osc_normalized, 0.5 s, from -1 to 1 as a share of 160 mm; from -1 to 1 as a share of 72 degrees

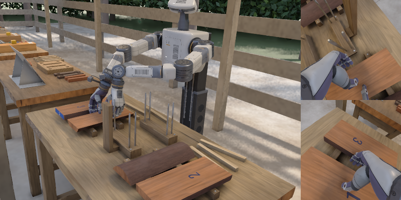R 698 25 67, 23 34 -91, 11 -94 -32, 71, tips 15 2 124, 21 91 125, 4 86 126, -12 90 122, -27 92 108. L 687 152 115, 23 -55 -80, -3 -83 56, 47, tips 15 -16 124, 21 -77 126, 4 -78 125, -12 -79 122, -27 -80 109. Base. Camera 1312 1346 688, -56 -75 -35, -80 59 3

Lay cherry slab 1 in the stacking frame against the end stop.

[0.035, 0.094, -0.009, 0.145, 0.033, 0.005, 0.01, 0.003, 0.112, -0.002, 0.000, -0.078, 0.002, 0.000, -0.091, -0.006, 0.001, -0.077, 0.002, -0.005, -0.076, 0.008, 0.071, -0.044, -0.263, 0.023, 0.003, -0.003, -0.07, -0.001, 0.006, 0.000, 0.000, -0.007, 0.000, 0.000, -0.002, -0.001, 0.000, -0.005, 0.000, 0.001, -0.005, 0.002, 0.000, -0.001, -0.001]
